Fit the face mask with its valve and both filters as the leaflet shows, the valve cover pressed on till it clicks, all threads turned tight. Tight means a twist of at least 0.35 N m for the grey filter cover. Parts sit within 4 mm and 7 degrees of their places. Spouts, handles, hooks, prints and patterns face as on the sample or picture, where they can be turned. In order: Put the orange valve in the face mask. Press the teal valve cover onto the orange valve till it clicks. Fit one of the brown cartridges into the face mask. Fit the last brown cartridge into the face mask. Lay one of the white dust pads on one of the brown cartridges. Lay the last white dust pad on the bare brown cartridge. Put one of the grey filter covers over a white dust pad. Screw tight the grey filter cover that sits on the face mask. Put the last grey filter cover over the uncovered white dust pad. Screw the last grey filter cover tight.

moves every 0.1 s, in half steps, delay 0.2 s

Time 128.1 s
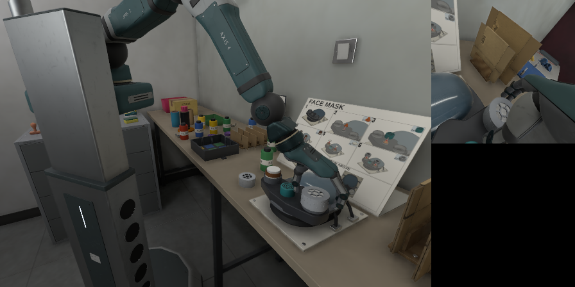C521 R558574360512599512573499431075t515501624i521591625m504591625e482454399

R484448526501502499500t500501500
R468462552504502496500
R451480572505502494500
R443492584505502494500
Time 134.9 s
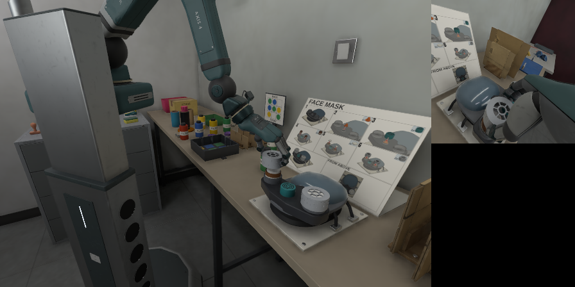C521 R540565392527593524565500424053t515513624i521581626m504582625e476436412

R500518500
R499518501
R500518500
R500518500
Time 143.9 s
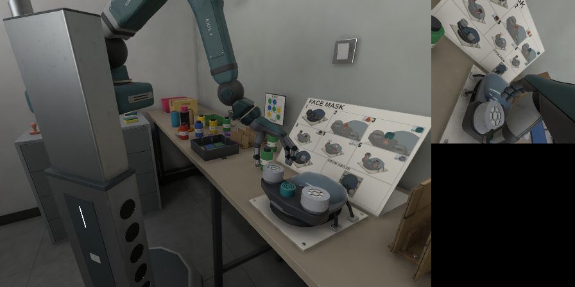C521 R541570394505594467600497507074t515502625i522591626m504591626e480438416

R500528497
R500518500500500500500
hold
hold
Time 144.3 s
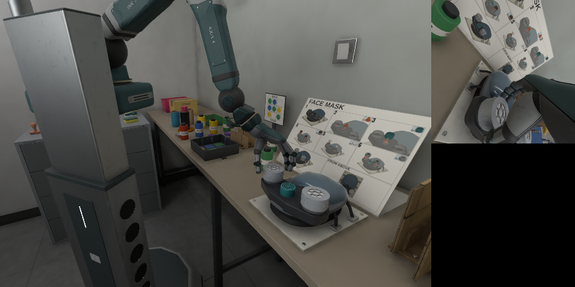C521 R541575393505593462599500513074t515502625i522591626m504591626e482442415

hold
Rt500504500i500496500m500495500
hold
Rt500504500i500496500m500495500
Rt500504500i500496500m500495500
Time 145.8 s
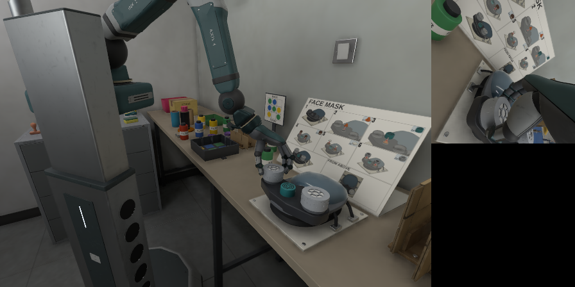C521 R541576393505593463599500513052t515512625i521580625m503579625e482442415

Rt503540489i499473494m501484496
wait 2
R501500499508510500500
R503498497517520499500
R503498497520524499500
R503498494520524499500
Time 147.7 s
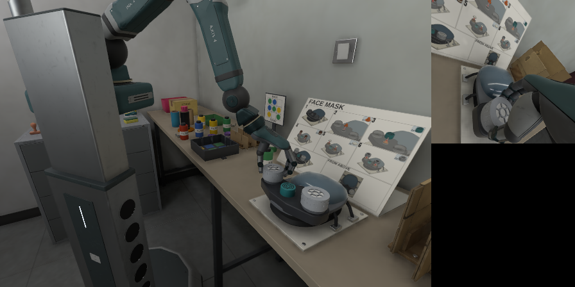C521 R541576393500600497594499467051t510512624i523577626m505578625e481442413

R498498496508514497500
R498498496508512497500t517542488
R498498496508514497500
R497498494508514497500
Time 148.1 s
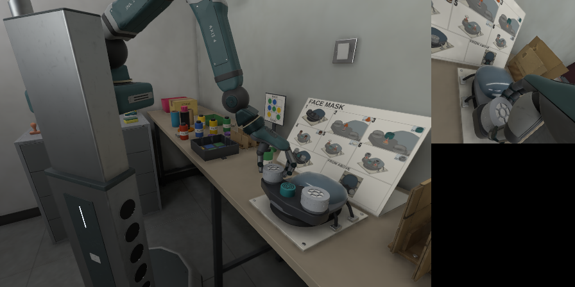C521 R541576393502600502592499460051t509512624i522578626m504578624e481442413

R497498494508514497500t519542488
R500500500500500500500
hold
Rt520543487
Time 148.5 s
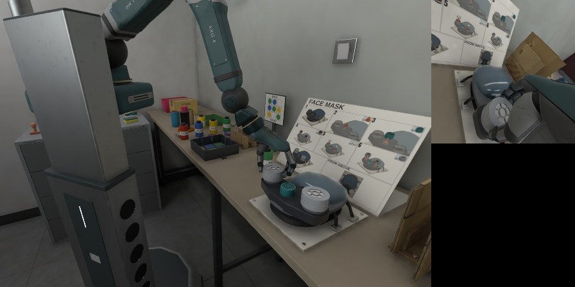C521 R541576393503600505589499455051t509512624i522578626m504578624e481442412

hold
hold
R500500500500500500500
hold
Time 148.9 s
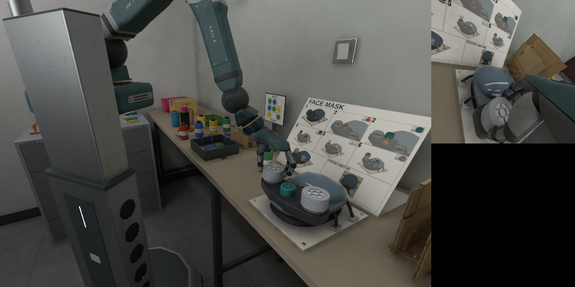C521 R541576393502600504591499458051t511512624i522578626m504578624e481442412

Rt519543487i498475493m500486498
hold
hold
Rt512525496i499486497m500492499
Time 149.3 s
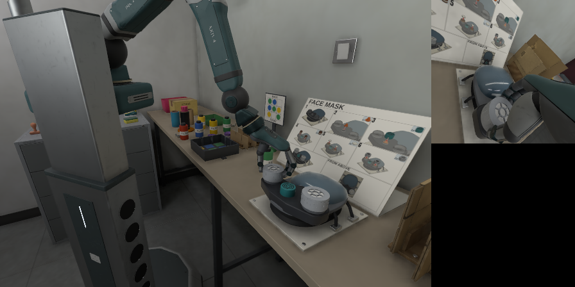C521 R541576393502600503591499460052t512511624i521578626m503578624e481442413

Rt501502500i500499500m500499500
Rt500498500i500502500m500502500
Rt501497500i500504500m500504500
Rt503492500i500509500m500509501
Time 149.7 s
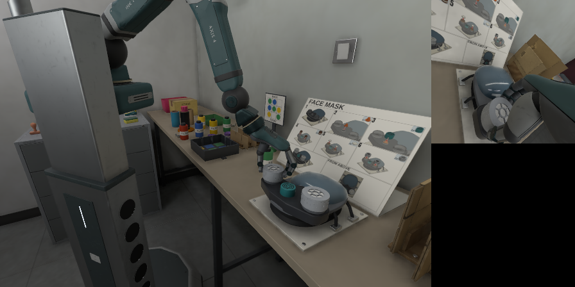C521 R542575393502600503591499459055t510509624i521579626m503579624e481442413

Rt505488500i500513500m501516501
Rt503493500i500509500m501509501
Rt502499500i500503499m501503500
hold
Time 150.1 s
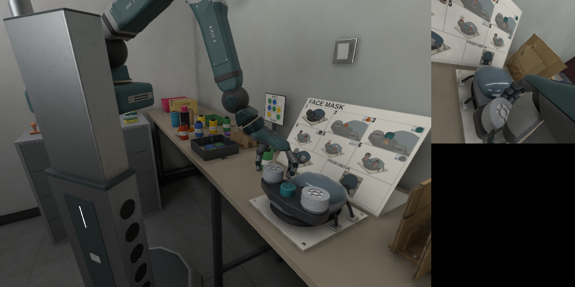C521 R542576393502600503591499458078t514499624i521592626m504593625e481442413

Rt500502500
Rt500502500
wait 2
R500484500501502499500t500494500i500507500m500507500
R499468501504504498500
R493460502506510497500
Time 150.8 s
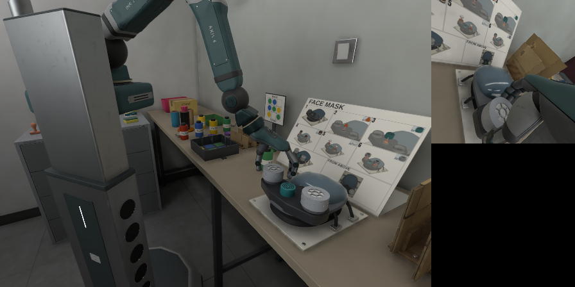C521 R542574393503600504590499457077t515501624i521593625m504593625e480441413

R487458502508516494500
R483460503512522490500
R480466503515526487500
R479468505518528487500
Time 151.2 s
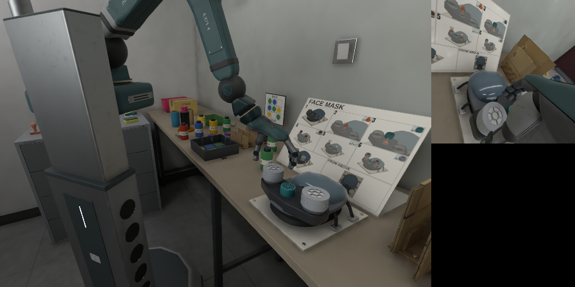C521 R540566394509599510585498448087t515496624i521598625m504598625e475434414

R479468505518528487500
R477466504518526487500
R477468504518526487500
R479472505517524488500
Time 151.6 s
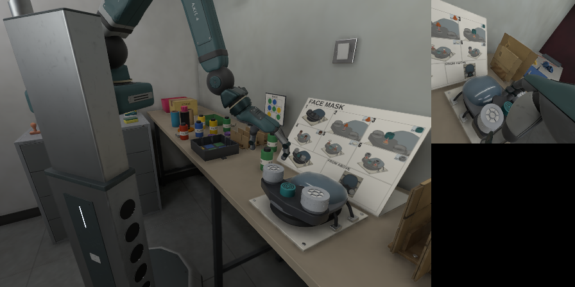C521 R535558395522596520572498431087t515496624i521598625m504598625e470428415

R483476503514520488500
R489482503511514491500
R493488502507510496500
R496494502
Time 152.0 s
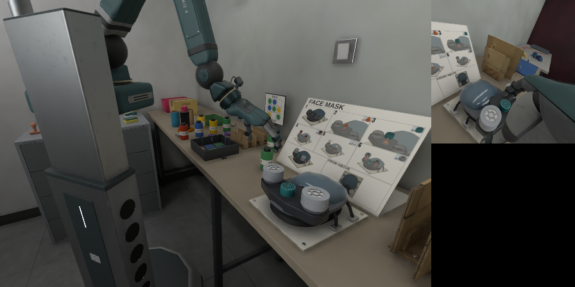C521 R532553396533591525561500420087t515496624i521598625m504598625e466424416

hold
R501500501500500500500
hold
R500500500
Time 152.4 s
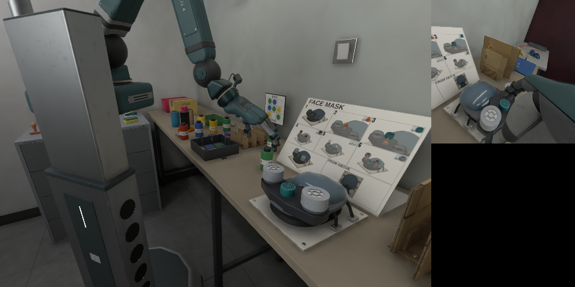C521 R532552396535590526559501419087t515496624i521598625m504598625e465423417

hold
hold
hold
hold
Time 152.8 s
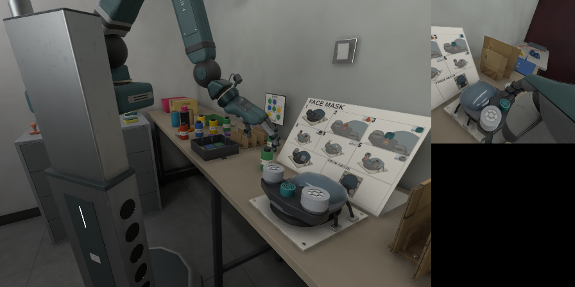C521 R532552396535590526559501419087t515496624i521598625m504598625e465423417

hold
hold
hold
hold
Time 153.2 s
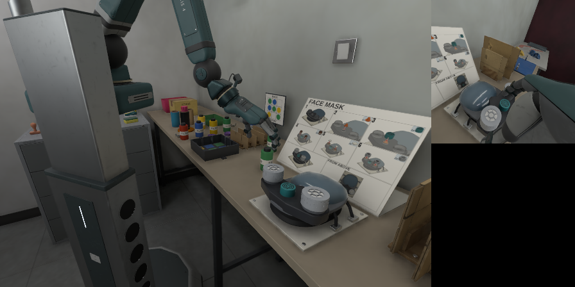C521 R532552396535590526559501419087t515496624i521598625m504598625e465423417

done
